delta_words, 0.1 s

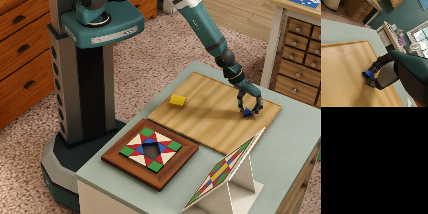R 386 1321 1551, -3 98 -18, 97 -2 -26, 28, tips 15 26 124, 24 68 125, 7 68 125. Base. Camera 1352, 2 65 76, 100 -4 0

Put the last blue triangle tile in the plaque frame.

R down 4 tipaway 0 close 8t500504500i500496500m500497500 B500500500
